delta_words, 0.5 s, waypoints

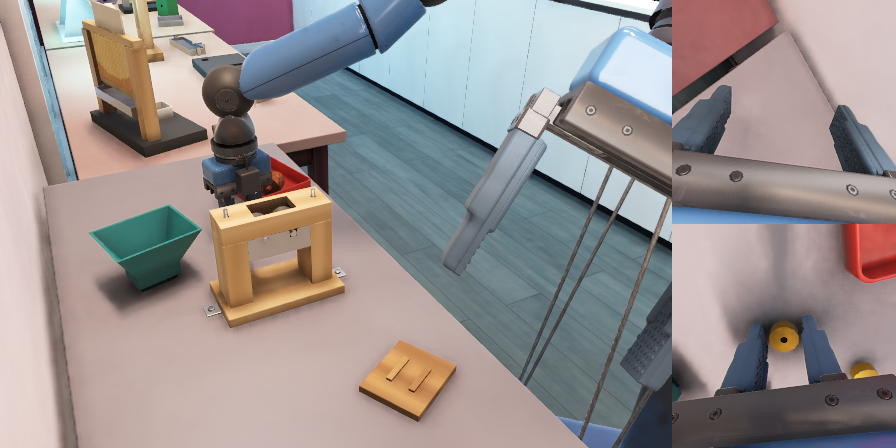R -155 488 813, 0 100 0, 82 0 57, 34. L 107 183 229, -50 81 -30, -85 -40 34, 94. Base. Camera 504, 0 51 86, 100 1 0

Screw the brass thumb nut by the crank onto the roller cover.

R right 0 tipaway 0 close 34 L right 0 B500500500
